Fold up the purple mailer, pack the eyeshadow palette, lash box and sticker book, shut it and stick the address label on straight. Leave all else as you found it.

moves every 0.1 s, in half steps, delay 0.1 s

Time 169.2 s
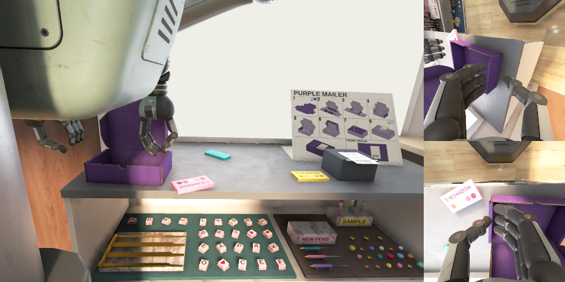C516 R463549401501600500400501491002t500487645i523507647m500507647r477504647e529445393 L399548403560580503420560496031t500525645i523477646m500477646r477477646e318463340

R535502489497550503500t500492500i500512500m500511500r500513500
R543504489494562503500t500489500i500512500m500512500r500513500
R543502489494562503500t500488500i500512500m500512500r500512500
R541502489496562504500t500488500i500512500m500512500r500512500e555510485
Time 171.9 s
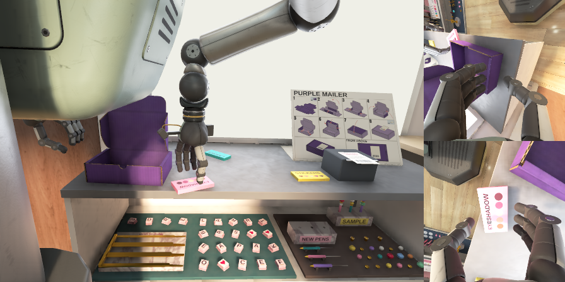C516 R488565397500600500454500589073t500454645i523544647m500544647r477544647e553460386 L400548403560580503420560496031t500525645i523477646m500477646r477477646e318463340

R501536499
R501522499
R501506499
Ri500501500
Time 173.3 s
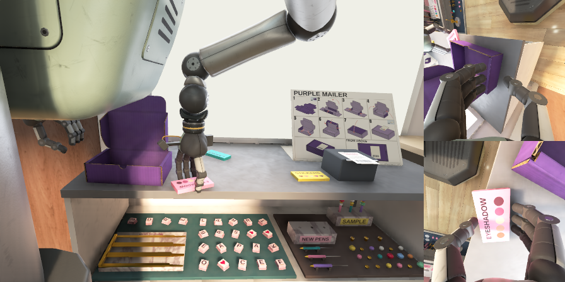C516 R488571397499600502454498589060t500462645i523540647m500540647r477539647e553465386 L399548403560580503420560496031t500525645i523477646m500477646r477477646e318463340

Rt500505500i500495500m500495500r500495500
Rt500499500i500495500m500495500r500499500
Rt500499500
Rt500504499i500499500m500499500r500498500
R504500496t500511498i500496500m500496500r500495500
R504478496t500516496i500493499m500493499r500492499e494484503
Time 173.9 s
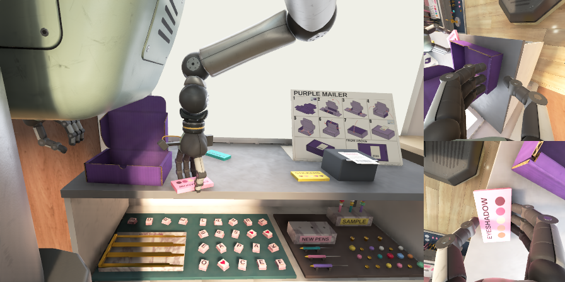C516 R488571397499600502454498589056t500464645i523538647m500538647r477538647e553465386 L399548403560580503420560496031t500525645i523477646m500477646r477477646e318463340

R504450498t500516497i500491499m500491499r500491499e501464501
R501422501i500491499m500491499r500490499e504450498 Le502502504
R496412502499494499500t500515497
R473422505499476499500e475442509
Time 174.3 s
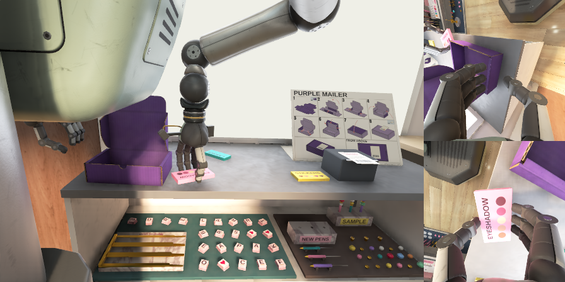C516 R488562397500600500454499589053t500466645i523537647m500537647r477537647e554458386 L400548403560580503420560496031t500525645i523477646m500477646r477477646e318463340

R449440507500454500500e445438517
R431464507500438500500e427452522
R421486506499430499500e416476526
R417500507499426499500e412490524
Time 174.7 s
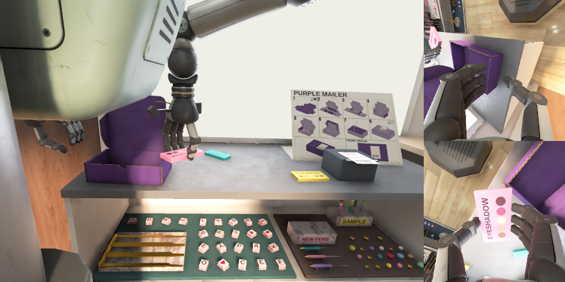C516 R479549399500600500429500571053t500466645i523537647m500537647r477537647e545446389 L400548403560580503420560496031t500525645i523477646m500477646r477477646e318463340

R415502509500426500500
R417502510501432501500
R417502516500440503500
R417504524499458501500
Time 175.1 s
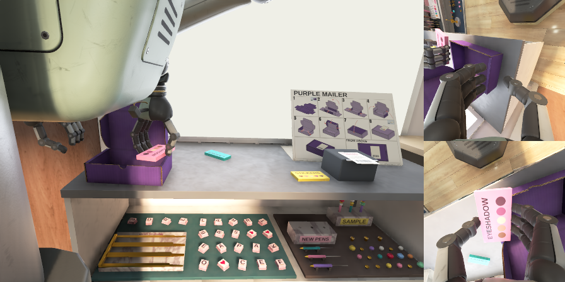C516 R460550401501600500403500525053t500466645i523537647m500537647r477537647e526445393 L399548403560580503420560496031t500525645i523477646m500477646r477477646e318463340

R423506530500478500500e414506502
R434506529e425506498
R449506526501498501500
R471504514
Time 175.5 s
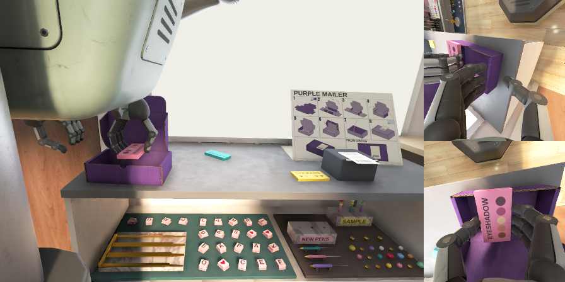C516 R443551408501600499400501504053t500466645i523537647m500537647r477537647e508446394 L399548403560580503420560496031t500525645i523477646m500477646r477477646e318463340

hold
hold
hold
R505510513
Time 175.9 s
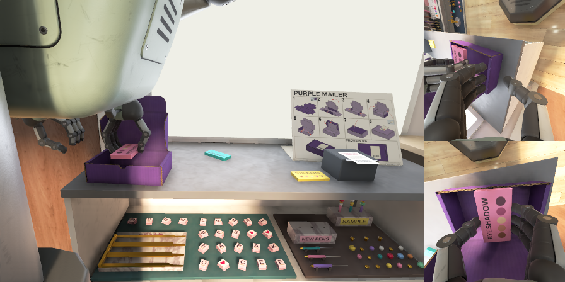C516 R439552410500600500400500504053t500466645i523537647m500537647r477537647e504447393 L400548403560580503420560496031t500525645i523477646m500477646r477477646e318463340

R507526525
R505546521
R503558506
R501560499
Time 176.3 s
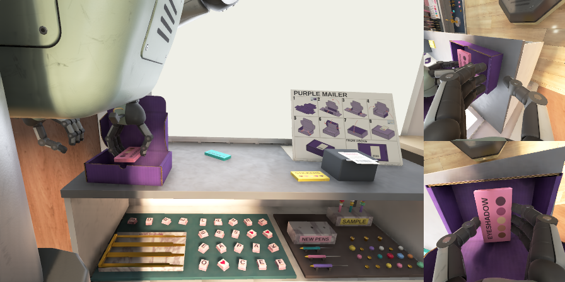C516 R440558414500600500400500504053t500466645i523537647m500537647r477537647e503451394 L399548403560580503420560496031t500525645i523477646m500477646r477477646e318463340

R503554497
R501540499
R501526499
R503512500
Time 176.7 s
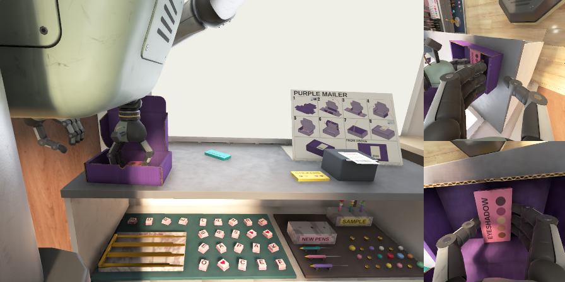C516 R440569414500600500400500504053t500466645i523537647m500537647r477537647e501459394 L399548403560580503420560496031t500525645i523477646m500477646r477477646e318463340

hold
hold
hold
Rt500508499i500496500m500496500r500496500
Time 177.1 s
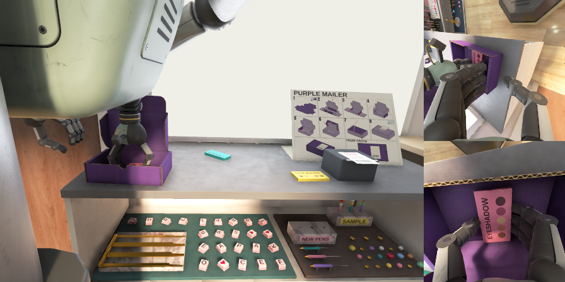C516 R440571414499600500400499504053t500466645i523537647m500537647r477537647e501460394 L399548403560580503420560496031t500525645i523477646m500477646r477477646e318463340

R503502497t500501500i500500501m500500501r500500501
Rt500499500i500501500m500501500r500501500
Rr500501500
Rt500500499i500502500m500502500r500502500
Rt500500499
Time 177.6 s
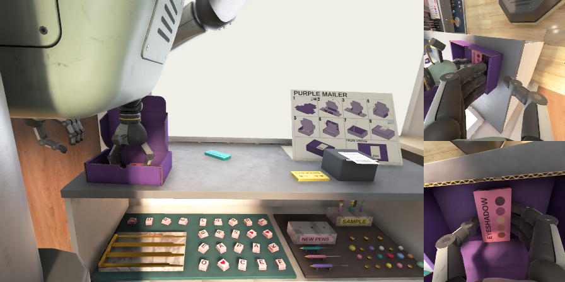C516 R440571414499600500400499504056t500464645i523537647m500537647r477537647e501460394 L400548403560580503420560496031t500525645i523477646m500477646r477477646e318463340

Rt500496500i500506500m500506500r500506500
Rt500490500i500511500m500511500r500511500
Rt500490500i500512500m500512500r500512500
Rt500494500i500510500m500510500r500510500
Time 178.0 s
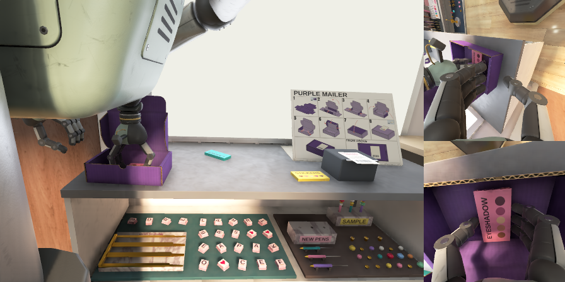C516 R440571414499600500400499504063t500460645i523541646m500541647r477541647e501460394 L400548403560580503420560496031t500525645i523477646m500477646r477477646e318463340

Rt500498500i500507500
Ri500504500
Ri500502500
Ri500501500m500501500r500501500
Ri500500499m500500499
Ri500499500m500499500r500499500
R501488496i500498500m500498500e492486500
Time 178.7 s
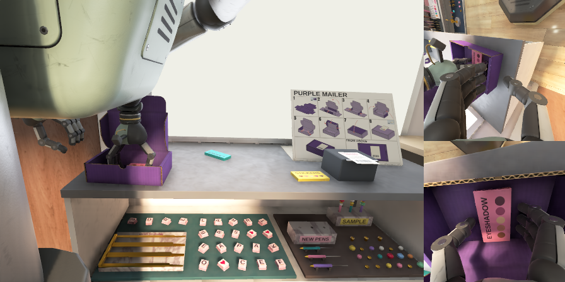C516 R440571414499600500400499504077t500455645i523549646m500549646r477549646e501460394 L399548403560580503420560496031t500525645i523477646m500477646r477477646e318463340

R503462494i500496500m500496500r500498500
R504434493i500496500m500495500r500497500
R508412486i500496500r500496500
R526418467r500496500
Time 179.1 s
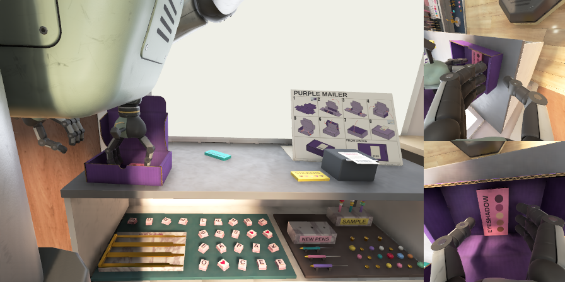C516 R440563413500600500400500504073t500455645i523546646m500546646r477547646e502454394 L399548403560580503420560496031t500525645i523477646m500477646r477477646e318463340

R550442440
R576466434500494500500e578470499
R601476447500484500500e592468493
R618480465499476499500
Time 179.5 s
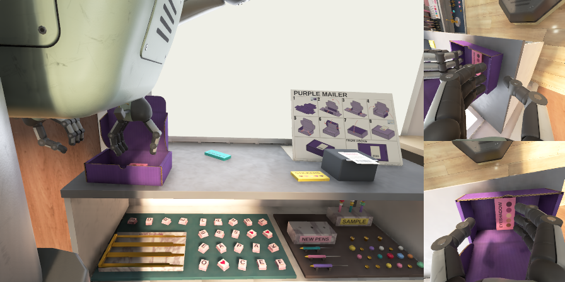C516 R450550403500600501400500502072t500454645i523544646m500544646r477544646e516445394 L399548403560580503420560496031t500525645i523477646m500477646r477477646e318463340

R625484480499472499500
R626486500499468499500
R625488518497466497500e602478464
R606492547496464499500e574482468
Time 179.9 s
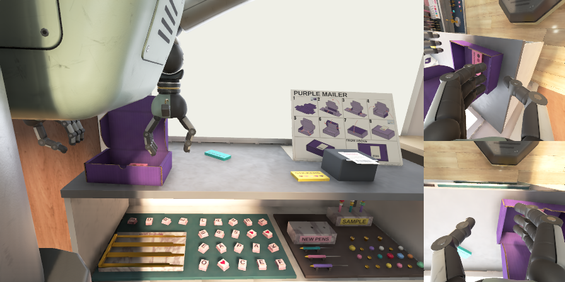C516 R475547399500600501402500482072t500454645i523544646m500544646r477544646e540439389 L400548403560580503420560496031t500525645i523477646m500477646r477477646e318463340

R579500579494464497500e533494485
R559508604496466496500e494502503
R546510617496468496500e467504515
R539508619496468496500e457520523
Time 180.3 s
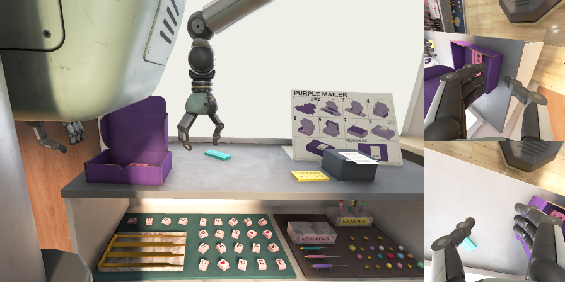C516 R494547414501600498410500456072t500454645i523544646m500544646r477544646e549437385 L400548403560580503420560496031t500525645i523477646m500477646r477477646e318463340

R539508619496468496500e447532527
R541510615497468497500e437540529
R541510612497470497500e420544530
R537508601497474497500
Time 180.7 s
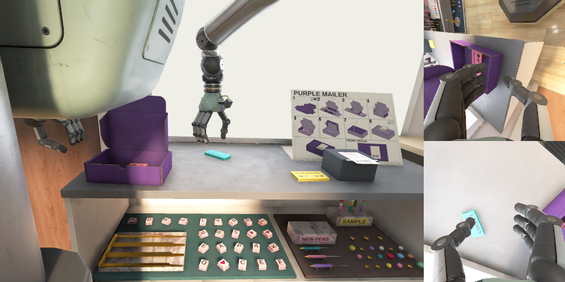C516 R503549440505600494423500436072t500454645i523544646m500544646r477544646e539443390 L400548403560580503420560496031t500525645i523477646m500477646r477477646e318463340

R530506582498478496500
R520504560500482497500e417554516
R511500529501490499500e452540507
hold
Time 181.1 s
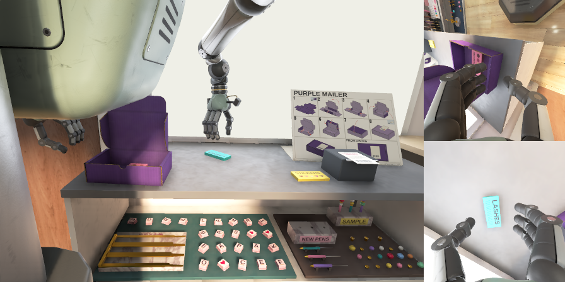C516 R510550459508599492435499424072t500454645i523544646m500544646r477544646e521452394 L399548403560580503420560496031t500525645i523477646m500477646r477477646e318463340

R503498497
hold
hold
hold
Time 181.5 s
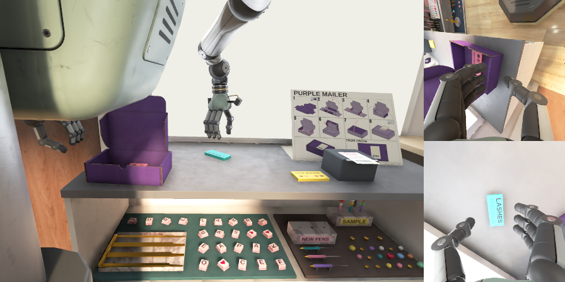C516 R510550460508599493436500423072t500454645i523544646m500544646r477544646e519454395 L400548403560580503420560496031t500525645i523477646m500477646r477477646e318463340

hold
R503500494
hold
hold
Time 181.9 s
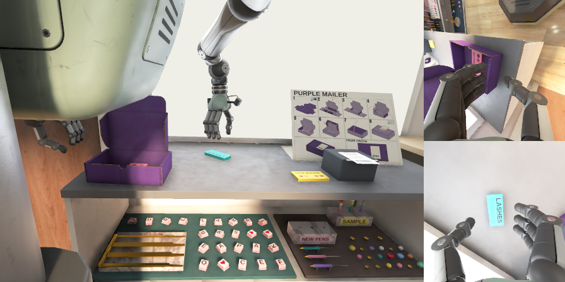C516 R510551460508599493436500423072t500454645i523544646m500544646r477544646e520454395 L399548403560580503420560496031t500525645i523477646m500477646r477477646e318463340

R497516497504500504500i500499500m500499500r500499500
R494536500507498510500t500504500i500495500m500495500r500496500
R496552502509498511500t500505500r500495500
R494558503509500511500t500505500i500495500m500495500e521548498
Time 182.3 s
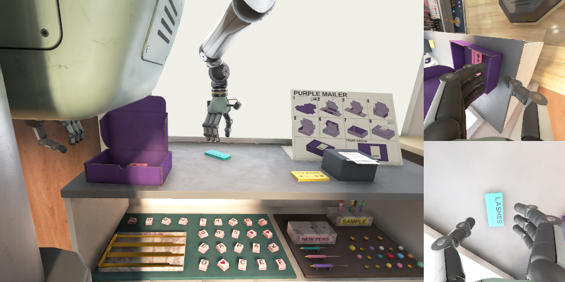C516 R509556461504600497436500423068t500456645i523542646m500542646r477542646e525457394 L399548403560580503420560496031t500525645i523477646m500477646r477477646e318463340

R497556500t500502500i500499500m500499500r500499500
R501548499503500503500t500507499i500496500m500496500r500496500
R500540497t500501500i500499500m500499500r500499500
R500534497t500506500i500497500m500497500r500497500
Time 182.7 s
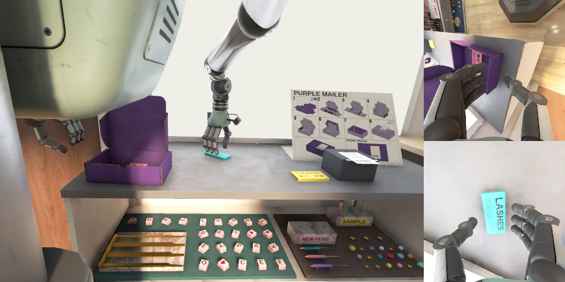C516 R508568461500600500436500423059t500461645i523538646m500538646r477538646e525465394 L400548403560580503420560496031t500525645i523477646m500477646r477477646e318463340

R503520497t500499500i500501500m500501500r500501500
R503506497
Rt500498500
hold
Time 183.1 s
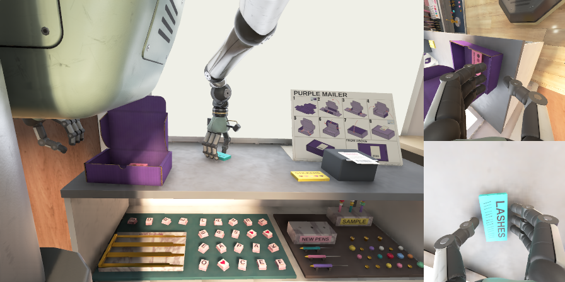C516 R508571462500600500436500423059t500461645i523538646m500538646r477538646e524467394 L399548403560580503420560496031t500525645i523477646m500477646r477477646e318463340

Rt500502500i500499500m500498500r500498500
R501502496t500505500i500495500m500495500r500495500
R501504496
Rt500505500m500495500
R501506496t500505500i500495500m500495500r500495500
Rt500505500
Rt500505500i500495500m500495500r500495500
Rt500505500i500496500r500495500
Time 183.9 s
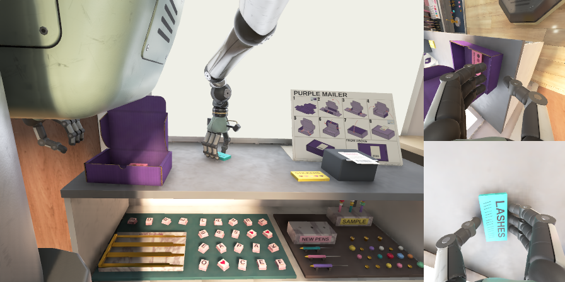C516 R508571461500600500436500423047t500466645i523532646m500532646r477533646e524467394 L399548403560580503420560496031t500525645i523477646m500477646r477477646e318463340

Rt500505500i500495500m500496500
Rt500505500m500496500r500496500
Rt500505500i500496500m500496500r500496500
Rt500501500i500501500m500496500r500496500
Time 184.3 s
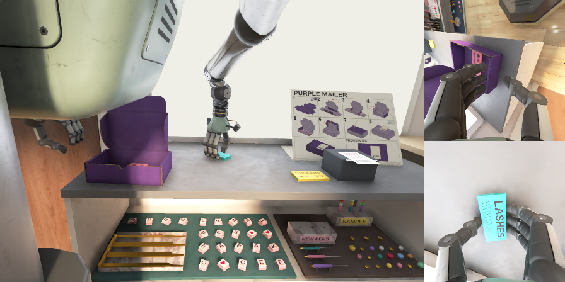C516 R508571462500600500436500423043t500468645i523529646m500529646r477530646e524467394 L399548403560580503420560496031t500525645i523477646m500477646r477477646e318463340

Ri500501500m500501500r500496500
R501502496t500504499i500499500m500499500r500499500
R501480496t500511497i500495499m500496499r500497499
R501450496t500516496i500492499m500493499r500494499
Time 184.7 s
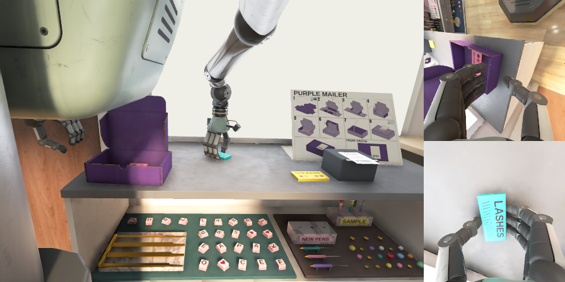C516 R508571461500600500436500423042t500468645i523529646m500529646r477529646e524467394 L399548403560580503420560496031t500525645i523477646m500477646r477477646e318463340

R503416497t500516496m500492499r500493499
R501402490i500491498m500491498r500492498
R493404466500508500500r500491498
R484422438499516501500
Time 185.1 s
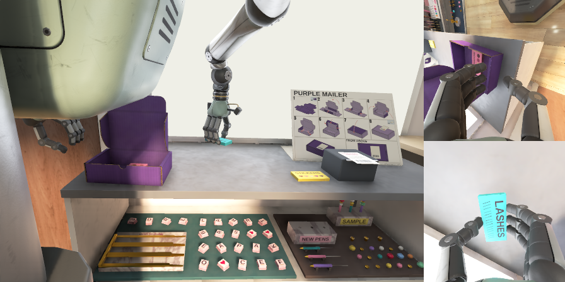C516 R507551459500600501434501424039t500471644i523528646m500528646r477528646e533453393 L399548403560580503420560496031t500525645i523477646m500477646r477477646e318463340

R473454409499524501500e570464478
R466486387499532499500e566484477
R462500374499534499500e553486478
R460500375500534500500e539484482
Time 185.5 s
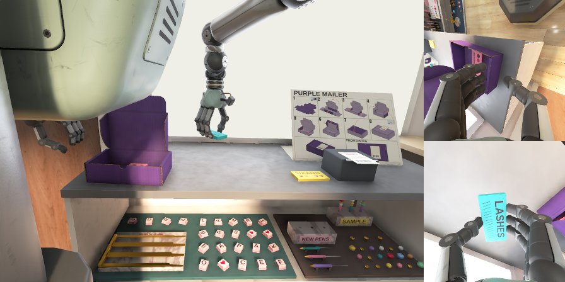C516 R501546440501600501422501438039t500471645i523528646m500528646r477528646e546448388 L400548403560580503420560496031t500525645i523477646m500477646r477477646e318463340

R460502375499534501500e529496486
R458504376499536501500e518504492
R444506387499538501500e487494505
R426506403499538501500e455496519
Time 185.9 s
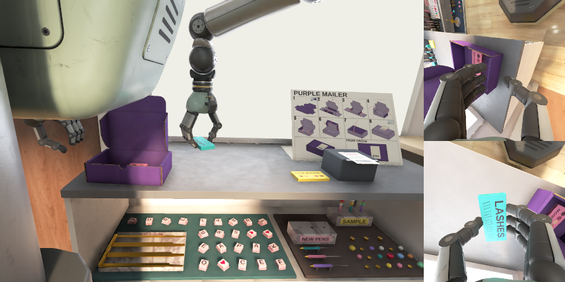C516 R489547411500600501407500464039t500471645i523528646m500528646r477528646e552445385 L400548403560580503420560496031t500525645i523477646m500477646r477477646e318463340

R402508438497538500500e423508532
R381510469499538501500e397518538
R372510490499536501500e375502531
R375510499500532500500e375498523
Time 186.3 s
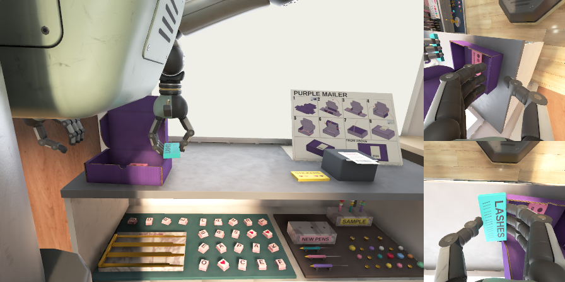C516 R469548402500600500401500488039t500471645i523528646m500528646r477528646e538446391 L399548403560580503420560496031t500525645i523477646m500477646r477477646e318463340

R387508512500524500500e382508513
R405510523501514501500e404520506
R425508531501506501500e425520501
R446506529e442512498
